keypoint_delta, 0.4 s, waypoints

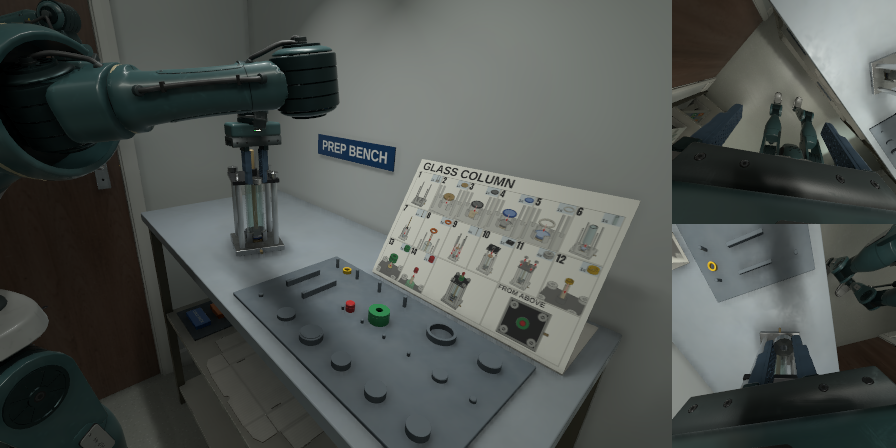R -175 186 766, 1 100 0, -81 0 -59, 24. L -614 73 873, 0 100 0, 97 0 -25, 110. Base. Camera 412, 1 36 93, 100 -3 0

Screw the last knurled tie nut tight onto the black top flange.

R454479553475500492521500510 B499500500
